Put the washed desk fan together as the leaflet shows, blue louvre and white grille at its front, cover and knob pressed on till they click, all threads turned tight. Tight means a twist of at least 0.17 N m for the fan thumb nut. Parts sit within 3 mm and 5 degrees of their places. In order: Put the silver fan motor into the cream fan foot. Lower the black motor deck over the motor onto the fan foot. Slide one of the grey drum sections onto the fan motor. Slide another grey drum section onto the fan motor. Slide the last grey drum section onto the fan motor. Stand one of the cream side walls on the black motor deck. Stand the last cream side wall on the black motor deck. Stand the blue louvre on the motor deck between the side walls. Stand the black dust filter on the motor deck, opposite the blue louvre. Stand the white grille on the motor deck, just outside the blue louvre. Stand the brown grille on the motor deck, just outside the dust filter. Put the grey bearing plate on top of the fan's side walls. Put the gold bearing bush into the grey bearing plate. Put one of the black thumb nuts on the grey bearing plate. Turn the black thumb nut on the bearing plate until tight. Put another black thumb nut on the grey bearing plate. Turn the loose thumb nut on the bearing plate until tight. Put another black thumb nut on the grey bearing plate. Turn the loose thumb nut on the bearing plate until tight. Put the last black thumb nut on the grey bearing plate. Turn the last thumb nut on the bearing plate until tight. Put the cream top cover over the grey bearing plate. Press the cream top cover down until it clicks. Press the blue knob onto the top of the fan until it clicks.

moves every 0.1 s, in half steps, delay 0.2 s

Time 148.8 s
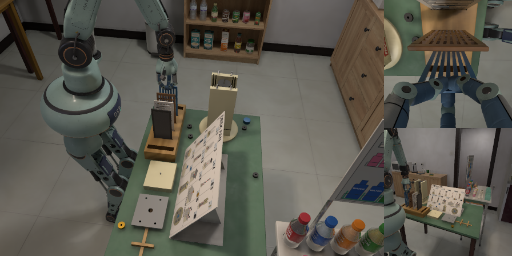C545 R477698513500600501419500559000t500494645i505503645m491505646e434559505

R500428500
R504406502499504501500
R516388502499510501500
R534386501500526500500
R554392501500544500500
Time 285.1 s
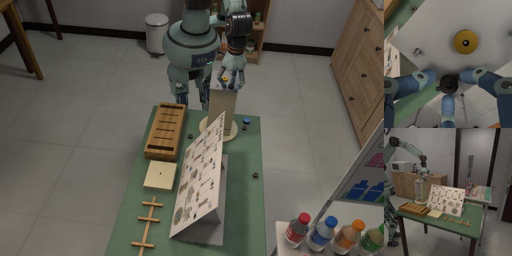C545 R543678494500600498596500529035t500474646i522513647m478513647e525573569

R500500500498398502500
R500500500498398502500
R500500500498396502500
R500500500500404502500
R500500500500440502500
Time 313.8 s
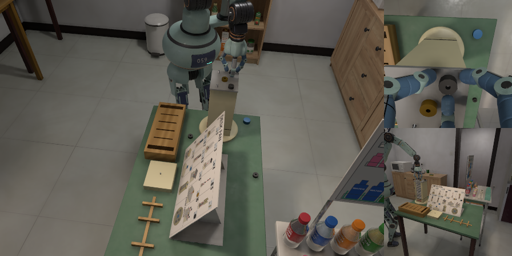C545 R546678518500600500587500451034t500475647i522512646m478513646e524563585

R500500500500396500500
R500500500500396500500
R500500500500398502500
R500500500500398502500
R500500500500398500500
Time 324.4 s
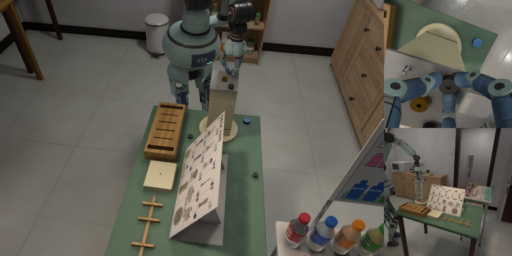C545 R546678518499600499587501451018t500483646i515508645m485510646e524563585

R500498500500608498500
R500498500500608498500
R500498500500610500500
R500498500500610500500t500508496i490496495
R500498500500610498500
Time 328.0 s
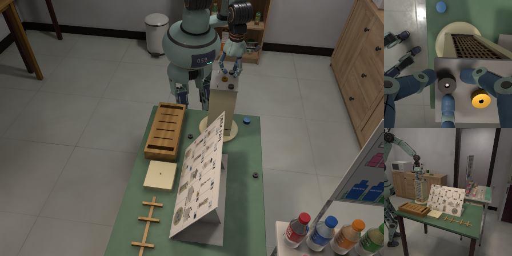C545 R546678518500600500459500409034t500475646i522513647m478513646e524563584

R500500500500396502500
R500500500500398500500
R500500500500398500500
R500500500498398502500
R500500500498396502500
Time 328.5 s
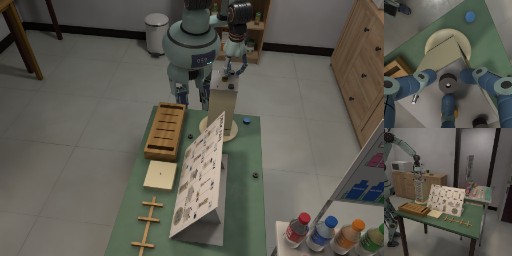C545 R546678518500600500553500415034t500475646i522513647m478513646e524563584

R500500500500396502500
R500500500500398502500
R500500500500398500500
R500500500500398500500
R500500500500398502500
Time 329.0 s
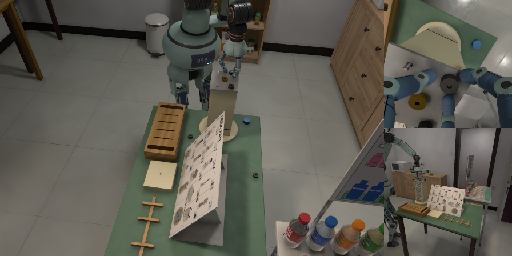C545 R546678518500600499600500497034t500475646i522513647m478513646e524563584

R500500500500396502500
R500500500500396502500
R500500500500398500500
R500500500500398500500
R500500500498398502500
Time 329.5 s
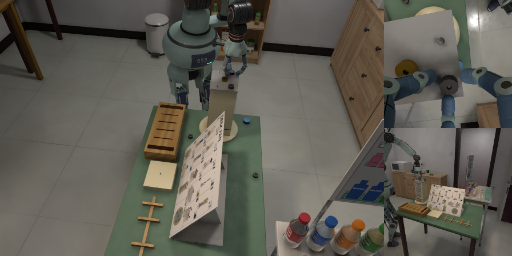C545 R546678518500600500566500575034t500475646i522513647m478513646e524563584

R500500500498398502500
R500500500500420500500
R500500500500460500500
hold
hold
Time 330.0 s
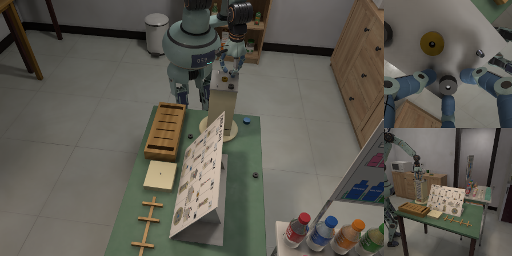C545 R546678518500600499486500599034t500475646i522513647m478513646e524563584

Rt500505500i495497500m504498500
R500500500500502500500
Ri495497500m504498500
R500500500500504500500t500505500i495497500m504497500
R500500500500506500500m504497500
R500500500500514500500
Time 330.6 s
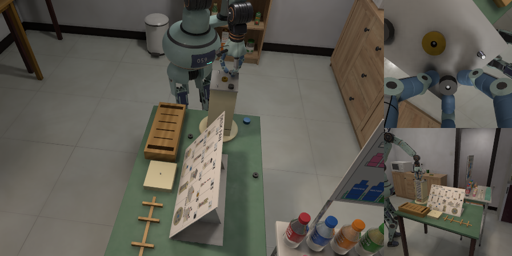C545 R546678518500600499487501599025t500480646i517510647m482511646e524563584

R500500500500528500500t500503498i494497497m505497497
R500500500500560498500t500507496i488494493m510494494
R500500500500590498500t500510495i485493491m513491492
R500500498500602498500t500510495i485493491m513491492
R500498498500604500500t500511494i483492490m516489490
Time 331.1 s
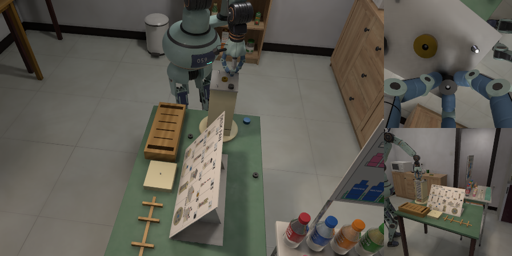C545 R546678518500600499513501599019t500483646i515508647m484510646e524563585

R500498498502604500500t500512494i481491489m518488489
R500498498500604498500t500513493i480490488m519487488
R500498498500606498500
R500498498500604498500i479491487
R499498496500604500500m518487488
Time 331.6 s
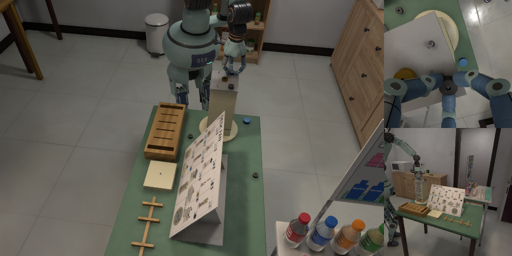C545 R546678518500600500590500544017t500485645i515507646m485510646e524563584

R500498498500604500500
R500498498500604498500
R498498498500606498500i479492488
R498498498500604498500
R498498500500604498500
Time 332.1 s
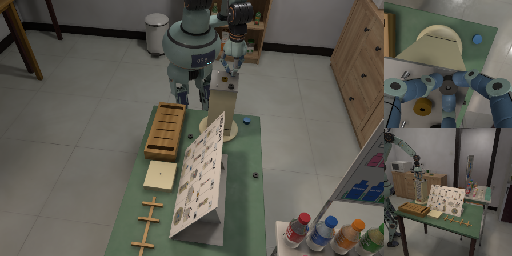C545 R546678518500600500586500449017t500485645i515507646m485510646e524563584

R498498498500606500500
R498498498500600500500i478493488m517486489
R498498500500582498500
R498498500500562498500
R496498501500556500500
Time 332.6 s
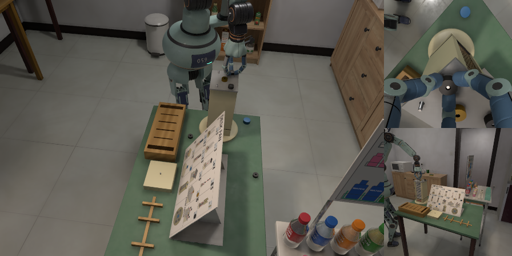C545 R546679518500600499498499400017t500485645i515507646m485510645e524563585

R498498500500554500500
R500498500500552500500i477494487m517485488
R498498502500552500500
R498498502500552498500
R498498502500552498500
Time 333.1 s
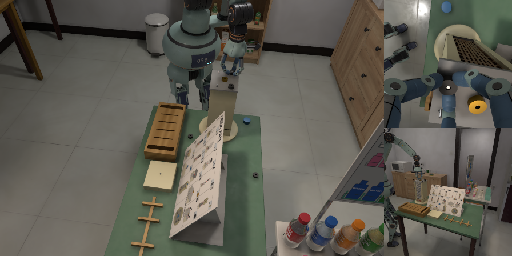C545 R546679518500600499452499412017t500485645i515507646m485510645e524563584

R498496502500554500500
R500498502500552500500i476495487m516484488
R500498502500538500500
R500496502500524500500
R500498502500518500500i475497487m514482488
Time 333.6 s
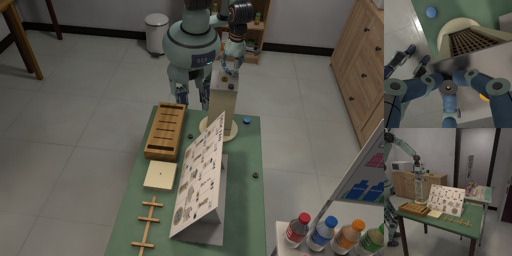C545 R546679518500600499415500448017t500485645i515506646m486511645e524563585

R500498502500518500500
R500500500500494500500
Rm514481489
R500498502
hold
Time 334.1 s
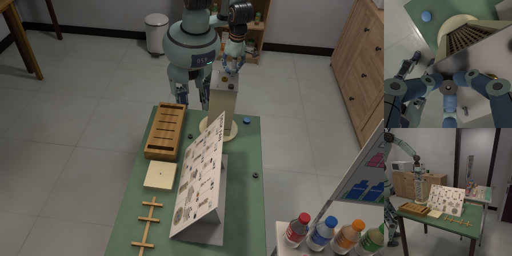C545 R546679518500600499411499455017t500485645i515507646m486511645e524563584

hold
Rt500507497i487496494m509491494
Rt500501500i499500500m501499500
Rt500498500i501501500m498501500
Rt500496500i502503500m496501500
Rt500491500i507506499m492502500
Rt500491500i508507499m490502500
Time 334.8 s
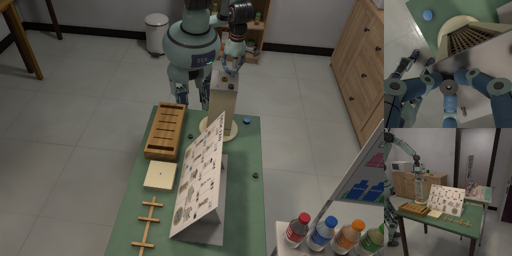C545 R546678518500600499412499453021t500483645i517508647m485513646e524563585

Rt500493501i506505500m494502501
Ri503502501m497500501
Ri500500501
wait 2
R498476498t500499500
R489452494500492500500
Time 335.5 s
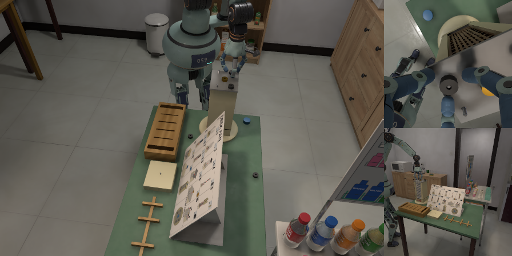C545 R546678518500600499411499454039t500473646i524514647m476514647e524563585

R454450478500466500500
R416466460500440502500
R396486449500426502500
R392506448500420502500
R394524449500420502500
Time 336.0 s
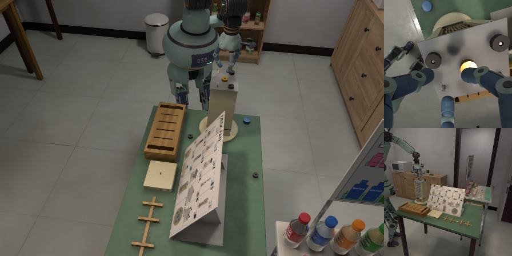C545 R537669514500600499425499434039t500472646i524514647m476513647e520561587

R398538451500422502500
R413562454500426502500
R430584459498432502500
R452602468498442502500
R471614475498452502500
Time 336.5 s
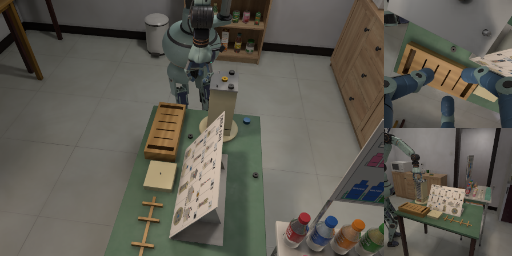C545 R507680499501600500495500400039t500472646i524514647m476513647e510570570

R489620482498460502500
R498622486498466500500
R504620489498470500500
R508622490498472500500
R511622494500478500500
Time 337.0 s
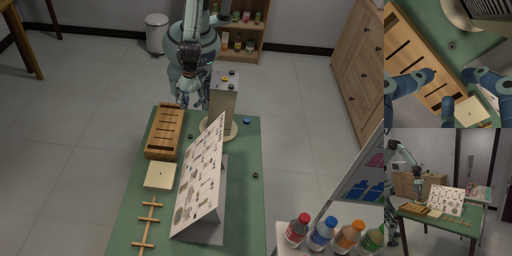C545 R501708494500600500533500405039t500472646i524514647m476513647e507584556

R511618496500484500500
R508596499498490500500
R504568501
R502536502
hold
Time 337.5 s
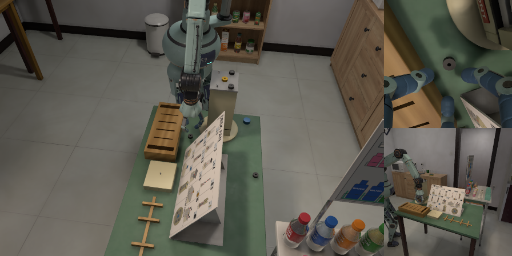C545 R503740492500600501550501413039t500472646i524514647m476513647e508607541

hold
R500500500
R500504500
R502522502
R505540503500500502500
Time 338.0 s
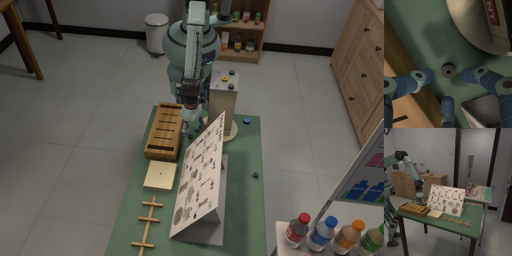C545 R503743492500600500550500413039t500472646i524514647m476513647e508608541

R504542501
R502532500
R500518500
hold
hold
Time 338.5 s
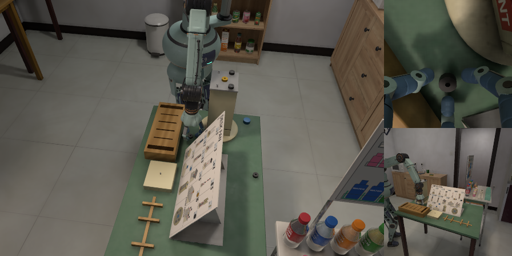C545 R504752493499600501550501413039t500472646i524514647m476513647e508615538

hold
Rt500511500i490494500m510495500
hold
Rt500506500i498499499m502499499
Rt500504499i493496497m507496497
Rt500507497i490494495m511494495
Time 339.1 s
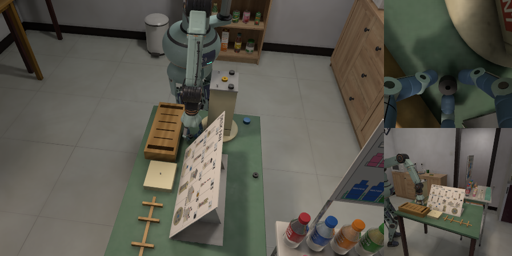C545 R504752493499600500550501413025t500480647i518510647m482511647e508615538

Rt500510496i486492494m514491494
hold
Rm512493494
hold
hold
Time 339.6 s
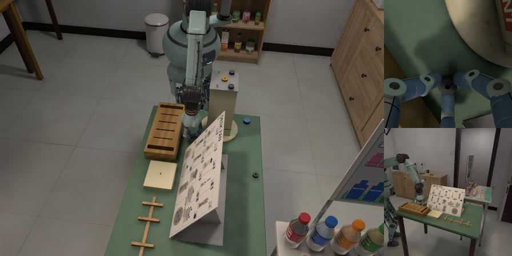C545 R504752493499600500550501413018t500483646i514507646m485508646e508615538

R500490500
R500476500
R500456500500498500500
R498438502500490500500
R495416509500468500500
R494404513500444500500
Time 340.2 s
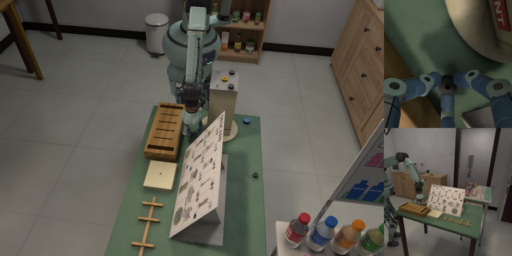C545 R504745493499600500551500414018t500483646i514507646m485508646e508608541

R493398515500428500500
R493398517502422502500
R495398519502422502500
R499396520502422502500
R502394526502420500500
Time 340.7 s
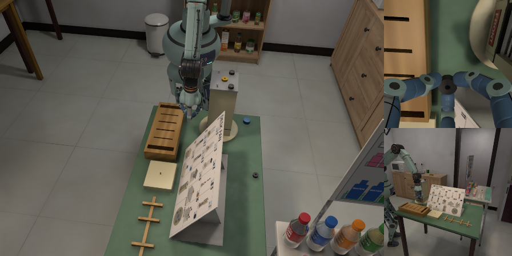C545 R502721496500600499587500451018t500483646i514507646m485508646e508590551

R507392529502420500500
R514392532502420502500i488496495
R520392535502420502500
R535400537502422500500
R547406539502422500500
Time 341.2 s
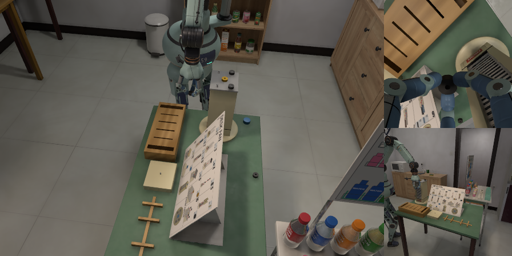C545 R504692503500600499597501524018t500483646i514507646m485508646e509571569

R564420540502422502500
R578428541500420500500
R580446539502422500500
R575466534502424500500
R559502524502434500500
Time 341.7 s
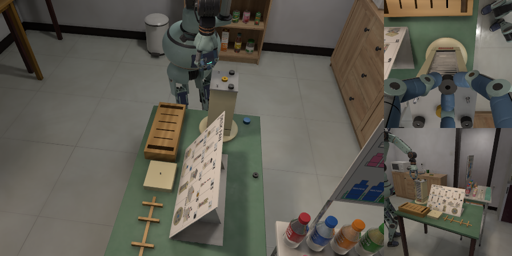C545 R520666515500600499549501587018t500483646i514508646m485508646e515558592

R541532515502450500500
R521538506502472500500
R506528501
R500514500500500498500
hold
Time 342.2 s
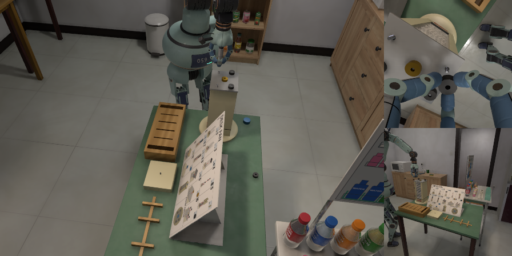C545 R532670520499600500505500600018t500483646i514508646m485508646e518559591

hold
R500500500
hold
R500506500
R500510500
R502512500498500500500t500507497i488494494m513493493
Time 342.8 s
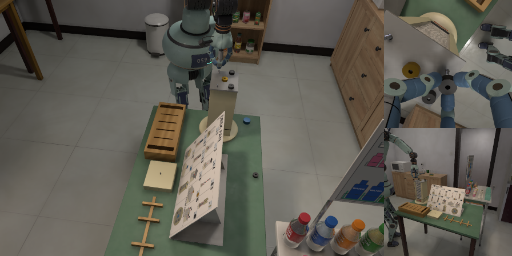C545 R532671520500600500505500600018t500483646i514508646m485508646e518559591

R502510500
R502510500
R500512500
R500512500
R500510500
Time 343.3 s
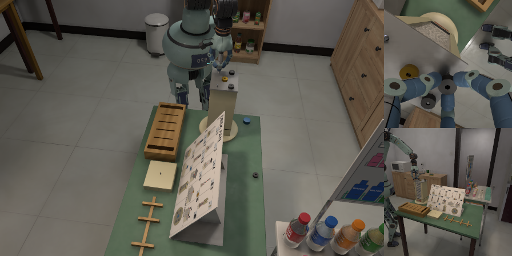C545 R532674520500600499505501600018t500483646i514508646m485508646e519559590

R500510500
R500512500
R500510500
R500508500
R500506500
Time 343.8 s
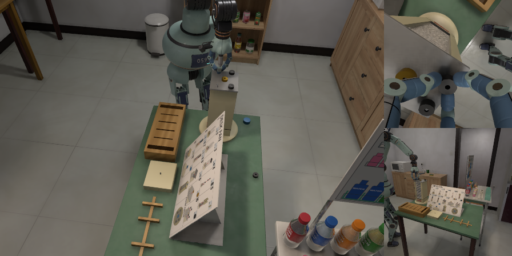C545 R532677520500600499505501600018t500482646i514507646m485508646e519560588

R500500500
hold
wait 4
R500500500500502500500
R500500500500534500500
R500500500500576500500
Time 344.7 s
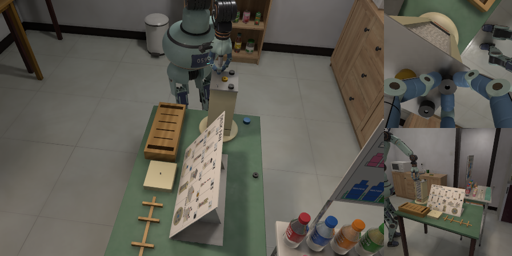C545 R532677520500600499506501600018t500482646i514507646m485508646e519560588

R500500500500596500500
R500500500500602498500
R498500500500604498500i487496494
R498500498500604498500
R498500498500602498500
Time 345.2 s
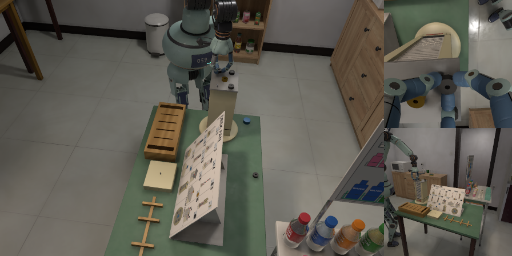C545 R532677520500600499580501561018t500483646i514507646m485509646e519560588

R500500500500602498500
R500500500500602498500
R500500500500604500500
R498500500500604500500m512491493
R498500500500602498500
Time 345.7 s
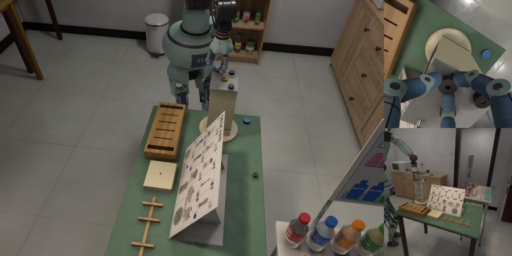C545 R532677520500600499598500478018t500483646i514508646m485509646e519560588

R498500500500604498500
R498502500500602498500
R500502500500602498500
R498500500500604498500
R498500500500602498500
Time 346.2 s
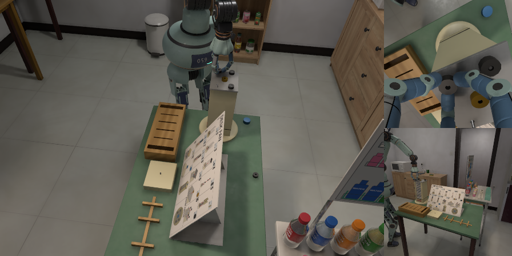C545 R532678520500600499528499404018t500483646i514508646m485508646e519560587

R498500500500600498500
R498500500500602498500
R500500500500604498500
R500500502500604500500
R500500502500602500500
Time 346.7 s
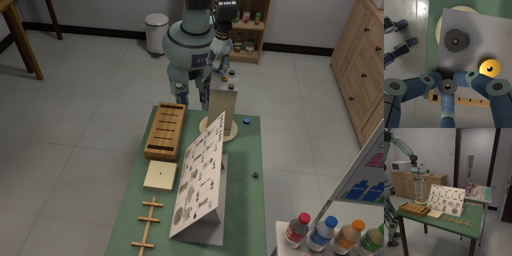C545 R532677520500600499436499423018t500483646i514508646m485508646e519560587

R500500500500602498500
R500500502500602498500
R500500502500602498500
R500500500500602498500
R500500500500602498500
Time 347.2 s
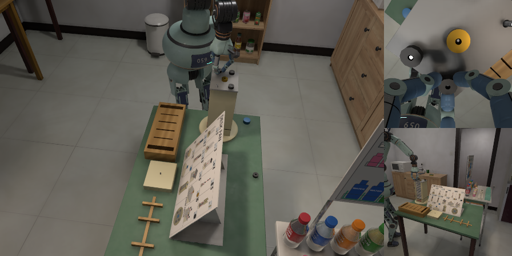C545 R532678520500600499401500510018t500483646i515508646m485508646e519560587

R500500500500604498500
R500500500500604498500
R502500500500598500500
R502500500500566500500
R502500500500528500500
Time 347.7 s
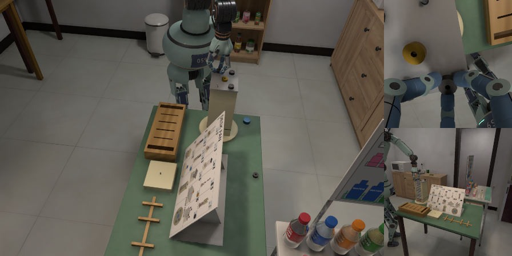C545 R532678520500600499451500587018t500483646i514508646m485508646e519560587

hold
hold
R500500500500494500500t500506498i488497495m511493495
R500500500500484500500t500502499i495499498m505497498
R502500500500450500500t500499500i501500500m500501500
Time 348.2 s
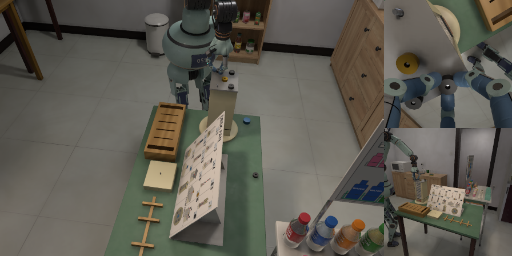C545 R532678520499600499462500593018t500483646i514508646m485508646e519561587

R502500500500416500500t500497500i503501500m498502500
R500502500500402502500t500496500i504502500m496503500
R500502500498398502500t500494500i507503500m494504500
R500500500500396500500m495504500
R498498500500396502500i504502500m497502500
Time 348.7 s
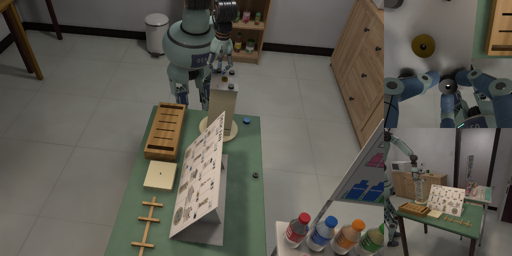C545 R532678520499600499409500542027t500478646i518510646m481510646e519560587

R498500500500398502500
R500500500500398502500
R500500500500396502500
R500500500500398500500
R500500500500396500500
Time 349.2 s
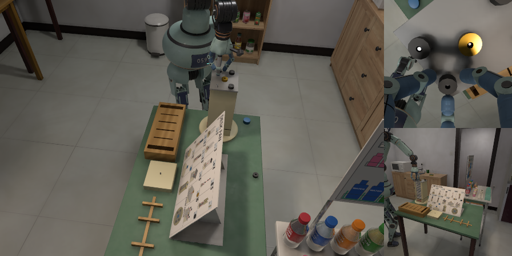C545 R532678520499600499414499448034t500475646i522512646m478512646e519560587

R500500498500396502500
R500500500500398502500
R500500500500398502500
R500500500500396502500
R500500500500398502500
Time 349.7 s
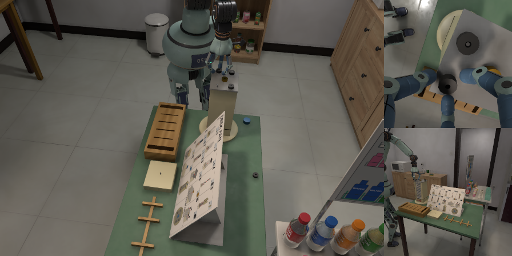C545 R532678520500600499486499401034t500475646i522512646m478512646e519560587

R500500500500398502500
R500500500500398502500
R500500500500398502500
R500500500500396502500
R500500500500398502500
